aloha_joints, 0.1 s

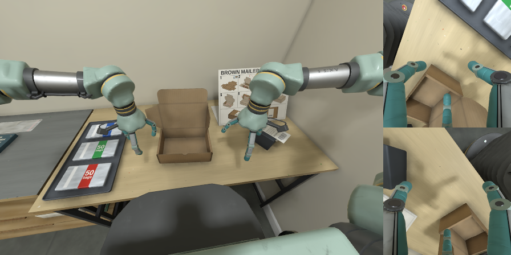R joints 122 53 -120 126 -104 91 113, 394 -254 138, 0 0 -100, -29 96 0, 142, tips 0 -82 147, 71 41 147, -71 41 146. L joints 113 34 -112 113 -102 89 110, 448 147 130, 0 0 -100, 45 89 0, 92, tips 0 54 147, 47 -27 147, -47 -27 147. Torso joints 294. Base. Camera 106 -11 531, 69 -9 -72, -13 -99 0
[1.969, 0.597, -1.952, 1.968, -1.779, 1.559, 1.916, 0.65, 0.000, 0.054, 0.147, 0.047, -0.027, 0.147, -0.047, -0.027, 0.147, 2.127, 0.920, -2.089, 2.195, -1.813, 1.591, 1.971, 1.00, 0.000, -0.082, 0.147, 0.071, 0.041, 0.147, -0.071, 0.041, 0.146, 0.294, 0.000, 0.000, 0.000]

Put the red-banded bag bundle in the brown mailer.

[1.969, 0.596, -1.952, 1.968, -1.779, 1.559, 1.917, 1.00, 0.000, 0.098, 0.136, 0.084, -0.049, 0.137, -0.084, -0.049, 0.137, 2.127, 0.920, -2.089, 2.195, -1.813, 1.591, 1.971, 1.00, 0.000, -0.082, 0.147, 0.071, 0.042, 0.146, -0.072, 0.041, 0.146, 0.294, 0.000, 0.000, 0.000]
